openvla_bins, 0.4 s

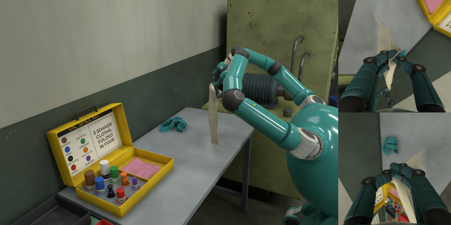R 275 -181 1620, -47 69 56, 78 62 -12, 0, tips 0 -2 143, 12 -2 144, -12 4 147. L 261 -97 1400, -36 72 59, -93 -30 -20, 0, tips 0 2 145, 12 -2 146, -12 -2 147. Base. Camera 1643, -6 -93 -37

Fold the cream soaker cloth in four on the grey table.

120 127 135 139 115 117 0 128 128 128 128 128 128 128 128 128 156 126 134 136 101 104 0 128 128 128 128 128 128 128 128 128 128 128 128
